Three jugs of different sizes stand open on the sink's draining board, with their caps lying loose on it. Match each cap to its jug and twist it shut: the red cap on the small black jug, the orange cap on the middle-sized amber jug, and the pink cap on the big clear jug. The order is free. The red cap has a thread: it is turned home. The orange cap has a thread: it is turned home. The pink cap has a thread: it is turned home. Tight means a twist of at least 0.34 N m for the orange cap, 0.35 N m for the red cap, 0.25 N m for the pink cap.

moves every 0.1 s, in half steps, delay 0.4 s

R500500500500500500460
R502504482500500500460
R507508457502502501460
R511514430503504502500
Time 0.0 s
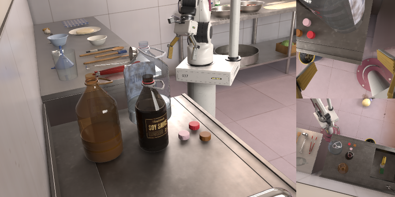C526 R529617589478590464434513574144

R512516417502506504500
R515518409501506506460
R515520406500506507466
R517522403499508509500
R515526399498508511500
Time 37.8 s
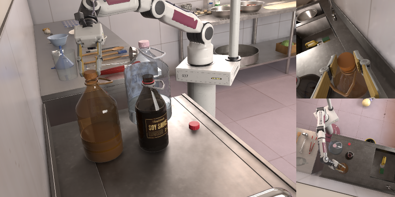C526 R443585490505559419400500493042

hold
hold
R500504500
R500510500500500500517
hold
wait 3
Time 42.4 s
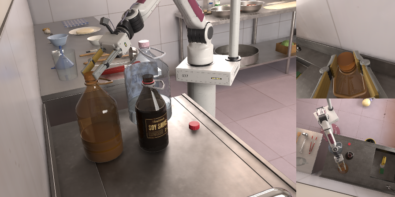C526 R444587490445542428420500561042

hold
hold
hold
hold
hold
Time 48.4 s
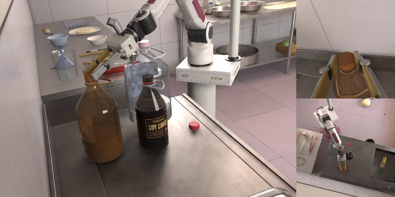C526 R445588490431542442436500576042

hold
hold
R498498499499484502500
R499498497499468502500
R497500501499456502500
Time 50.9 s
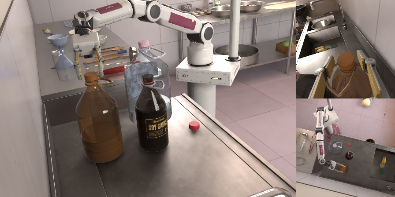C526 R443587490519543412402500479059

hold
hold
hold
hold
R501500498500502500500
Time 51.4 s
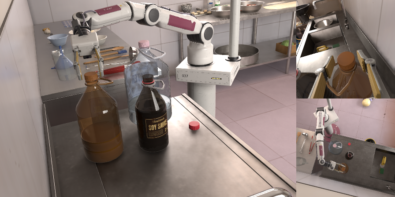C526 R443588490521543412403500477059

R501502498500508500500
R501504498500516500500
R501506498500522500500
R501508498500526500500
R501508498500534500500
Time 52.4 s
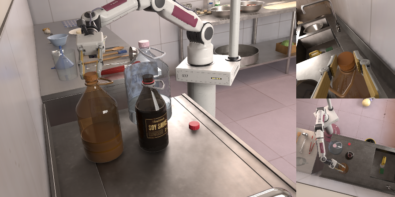C526 R443588490505542410400501495042

R503508499502552501500
R501508498502550501500
R501508498502550501500
R501508498502552501500
R501508498502552501500
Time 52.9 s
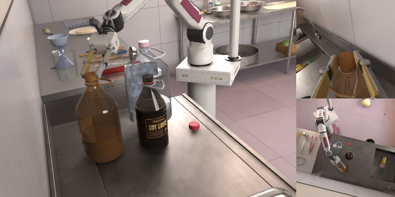C526 R444588490473542414405501531042

R501508498502552501500
R499508497502552501500
R499508497503548499500
R499504497503534499500
R498500499503518499517
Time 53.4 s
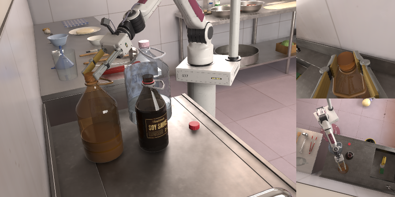C526 R445588490444542429422501562042

hold
hold
hold
hold
hold
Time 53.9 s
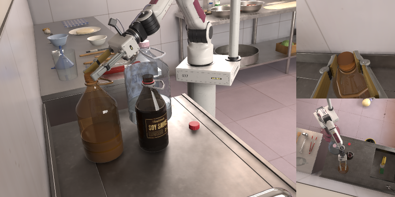C526 R445588489428543446440501580042

R500498500499484502500
R499498502499468502500
R498500503499456502500
R498502503500452500500
R499502502500452500500
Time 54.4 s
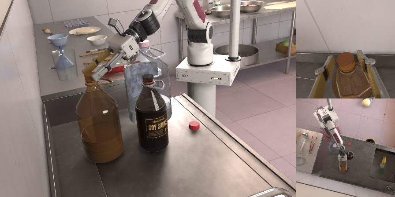C526 R445588489428543446440500580059

R498500503498450499500
R499500502500450500500
R498500503501450498500
R499500502501452498500
R496502502501452498500
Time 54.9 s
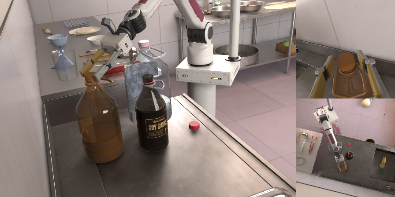C526 R444588490447542426419500558059

R497500501500452500500
R497502501500452500500
R497500501500452500500
R497500501500452500500
R497500501498456499500
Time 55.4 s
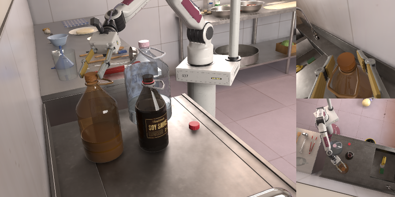C526 R444588490476543413403500526059

R497500501498462499500
R497500501498468499500
R500500500500478500500
R500502500500488500500
hold
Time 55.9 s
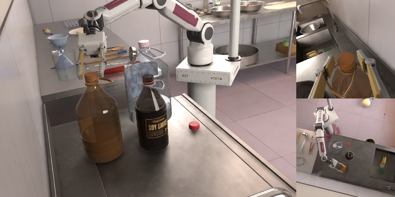C526 R443588490506543410400500493059

R500500500498498499470
hold
hold
R500500500500500500500
hold
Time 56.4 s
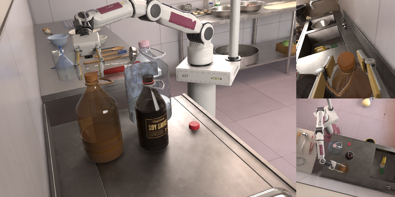C526 R443588490518543412402500480059

hold
hold
hold
R501502498500510500500
R501506498500520500500
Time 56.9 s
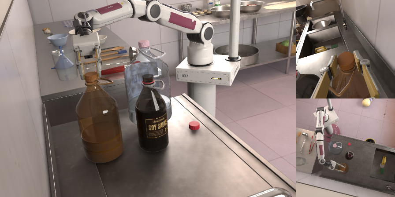C526 R443588490518543411402500480042

R501508498500528500500
R501508498500536500500
R501508498501542498500
R503510499501548498500
R502510501501550498500
R502512501503552499500
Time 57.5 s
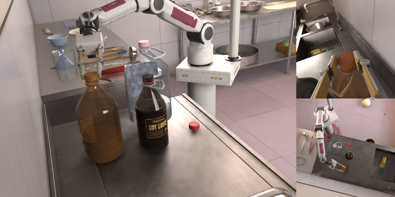C526 R444588490509542410400500490042

R500516500503552499500
R500520500503552499500
R499524502504550498500
R499528502504550498500
R499530502504550498500
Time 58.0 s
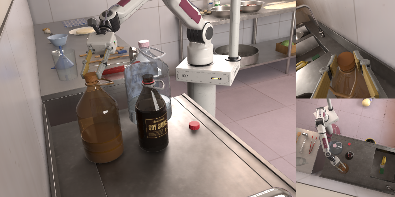C526 R444588490478542412403500524042

R499534502504550498500
R499536502504548498500
R499540502502544497500
R497542501502540497500
R498542503502536497500
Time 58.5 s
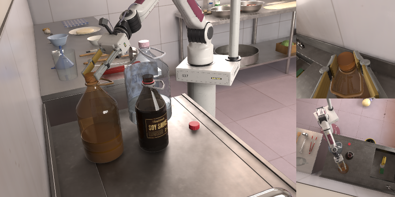C526 R445588489449542425417500556042

R498544503503534495500
R499542502503530495500
R499542502505528496500
R499542502506524494500
R499542502506524494500
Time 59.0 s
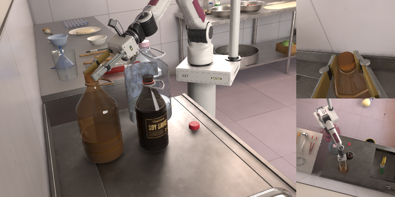C526 R445588489429540442437500577042

R499542502504522493500
R499542502504522493500
R499542502504520493500
R499542502506520494500
R499540502504520493500
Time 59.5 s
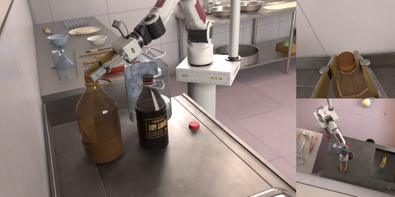C526 R445588489420540455451501587042

R499540502504520493500
R499540502504518493500
R499540502504518493500
R499540502504516493500
R499540502504518493500
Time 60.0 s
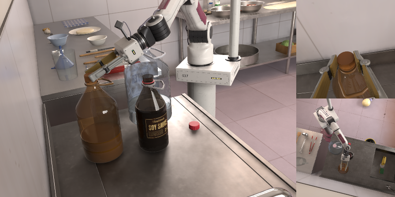C526 R445588489416540464461501592042

hold
hold
hold
R497520501
R497504501503506492529
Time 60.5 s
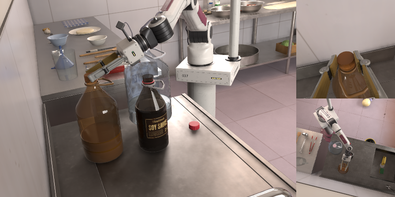C526 R445588489412540472470501595042

R499502502
R499500502
hold
hold
hold
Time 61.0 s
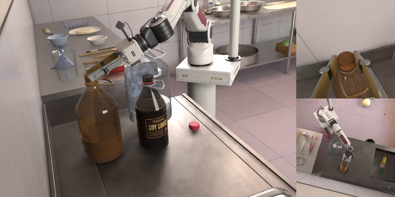C526 R445588489413541474472500596042

hold
hold
R521480504500498500500
R547460512498496499500
R579440522497494501500
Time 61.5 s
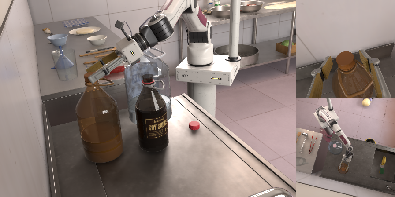C526 R445588489413543476474500596071

R600438531496492499500
R614448538497492498500
R621458542498490496500
R626476546498492496500
R627490547498492496500
R629510545499492494500
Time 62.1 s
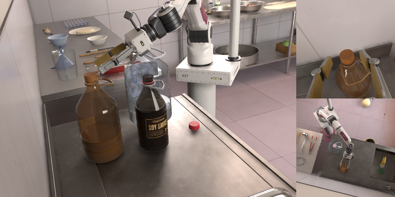C526 R456581492414542473471502596071

R626524546499492494500
R622540544499492494500
R616554542500492493500
R610570537502492494500
R605584534503492492500
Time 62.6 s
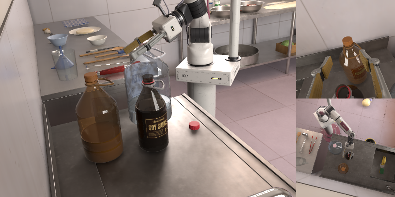C526 R482575501417543466464505593071

R597594531504494493500
R589602528504494493500
R580610525504496493500
R573616525504496493500
R564620523507498493500
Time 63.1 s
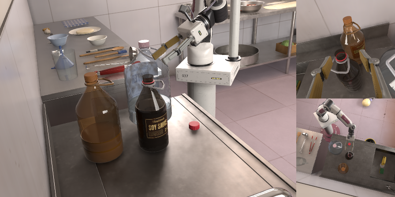C526 R507587509421546460458506591071

R557622523509498494500
R549626523509500494500
R543628522508500496500
R536632522508502496500
R530630520508500498500
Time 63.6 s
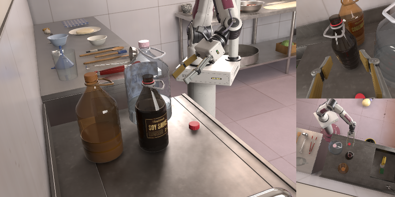C526 R524610514424550459455506589071

R520618516
R514598512506500499500
R508562506
R503530502
hold
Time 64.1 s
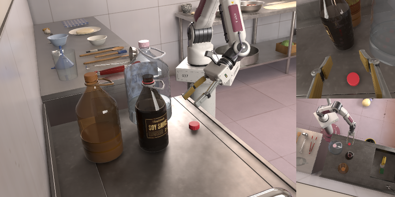C526 R533637519425555462456502590071

hold
R500500500
R500504500
R500524500
R500546500
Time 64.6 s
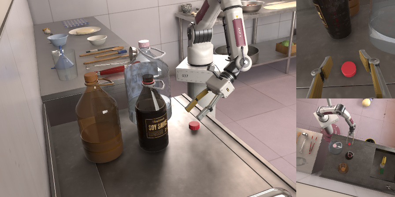C526 R535650520425556464456500590071

R500560500
R500558500
R500544500
R500530500
R500516500
R502508501
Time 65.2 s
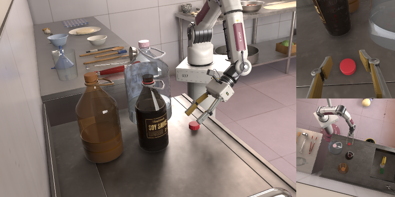C526 R535656520425556464456500590071

hold
R500502500500500500460
R500500500500500500460
R500500500500500500460
hold
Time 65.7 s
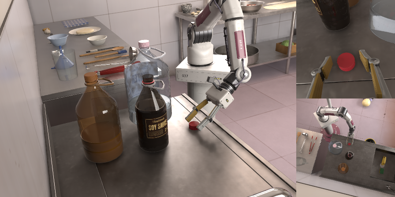C526 R535662520425556464456500590071

R500500500500500500468
hold
hold
hold
hold
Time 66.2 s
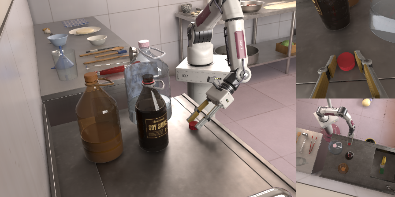C526 R535663520425556464456500590042

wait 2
R498470496502488497500
R497436491506476494500
R494404484508462491500
R496392478508458491500
R493386474507454490500
R493384471504454491500
R490384469501454491500
R489386466500452493500
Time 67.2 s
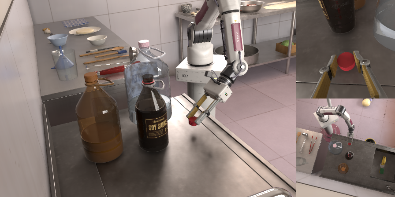C526 R535654519431559457446499584042

R488388463497452493500
R487388462497452493500
R484390463496452495500
R478390464498452496500
R475392466497452498500
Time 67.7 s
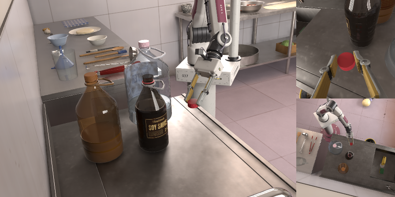C526 R533630513453564439421501562042

R470394470498452499500
R466400475498452499500
R461408479498452499500
R455414484498454499500
R450424488500454500500
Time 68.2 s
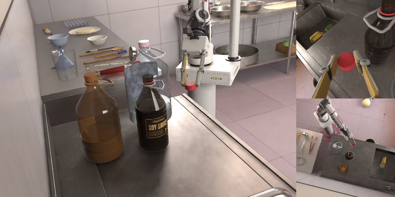C526 R529607505479564426405505531042

R443434495501454498500
R435444500501454498500
R429454505499454497500
R421464510498456496500
R413476514496456495500
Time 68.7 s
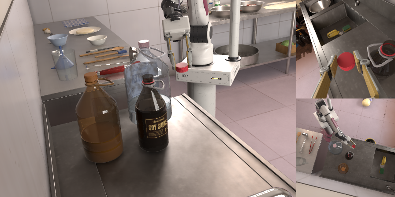C526 R521588501506564423400505497042

R406486519496456495500
R403500522493456496500
R404512525493458496500
R408524525491462496500
R412534523489466498500
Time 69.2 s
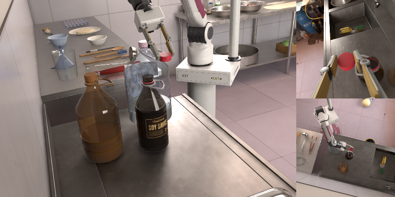C526 R505578502531564429407507465042

R418540525487470498500
R425546522486472500500
R441540520487478501500
R463528512492486502500
hold
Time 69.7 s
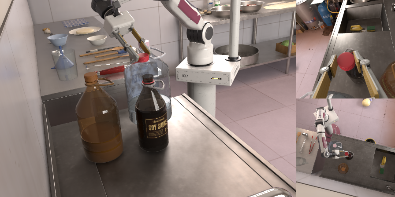C526 R485580508552560439421506438042

hold
R500500500
hold
R500500500
R508502491498500499500
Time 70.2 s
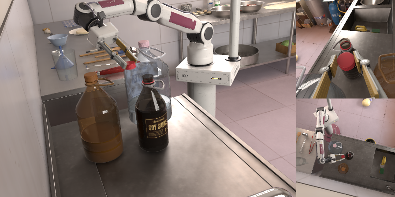C526 R474588512561555443431500427042

R529504471496498495500
R550506454491496492500
R562510443491496489500
R561508445489496488500
R551506452491498489500
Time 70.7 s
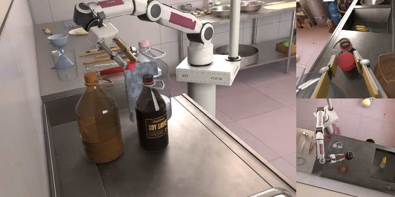C526 R474588511560555443431500427042

R539506463493498493500
R528504473494498494500
R519504482
R512506489
R506508494
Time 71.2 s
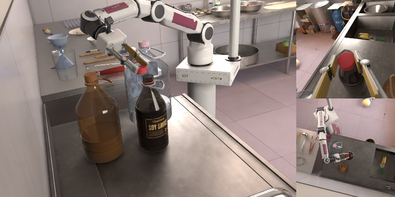C526 R485589501566547441433500426042

R506508494
R506506494
R503506492
R500504493502500501500
R502506494504500505500
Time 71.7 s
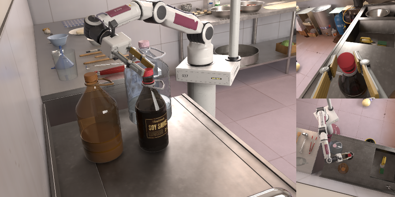C526 R489590497568544441434500425042

R504504498508500510500
R503504499510500514500
R503504499511500512500
R501504498509500511500
R500504500507500507500
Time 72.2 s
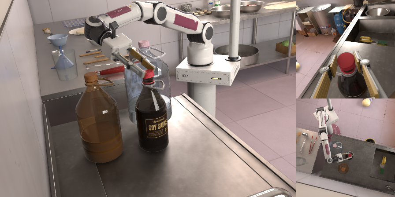C526 R490591496567545441434500425042

hold
hold
R500500500
hold
hold
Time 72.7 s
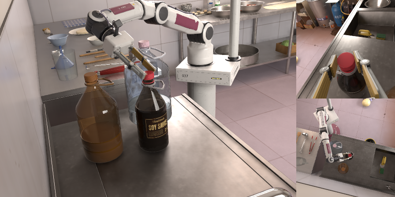C526 R490592496563554445434500425042

R500506500
R500510500502502501500
R500512500502508501500
R500508500500516500500
R500506500500524500500
R500506500500528500500
R502506501502534501500
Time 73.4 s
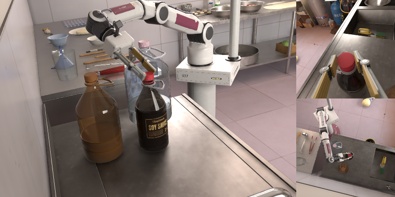C526 R490593496562555445433500425042

R502508501502540501500
R502508501502546501500
R502508501500548500500
R502508501502548501500
R502508501502550501500
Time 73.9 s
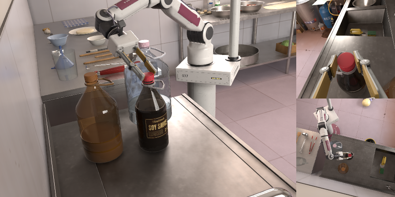C526 R490594496551555434421500439042

R502508501502550501500
R502508501502550501500
R502508501503550499500
R502508501503550499500
R502508501500550500500
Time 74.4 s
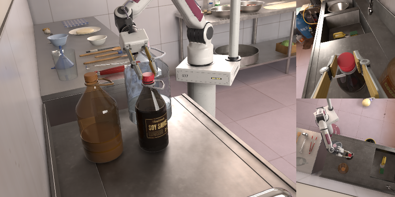C526 R491594496525555421405500469042

R502508501500550500500
R502508501500550500500
R502508501503552499500
R503508502503552499500
R503508499501552498500
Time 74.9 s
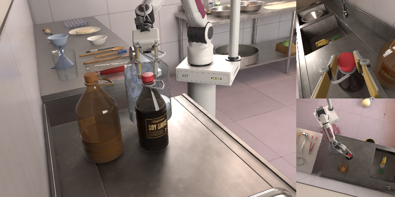C526 R491594496495555417400500505042

R502508501500550500500
R502508501501548498500
R503504499503536499500
R503500499503520499517
R502500501
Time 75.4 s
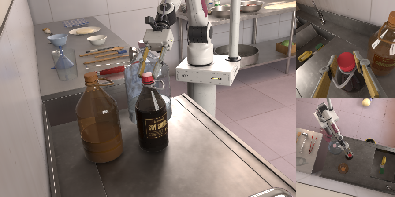C526 R492594496466555424409500541042

hold
hold
hold
hold
hold
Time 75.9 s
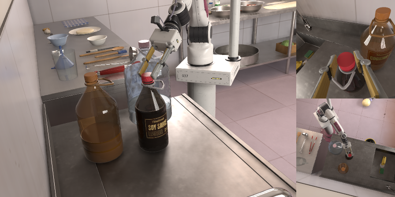C526 R492594496452555432418500558051

R498502499500488500500
R498504499500474500500
R497504501500464500500
R497502501498460499500
R497500501498460499500
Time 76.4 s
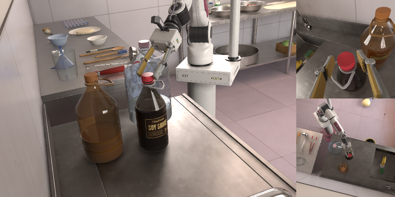C526 R492594496452556432418500557059

R497498501500462500500
R499500502500474500500
hold
hold
R500500500500498500470
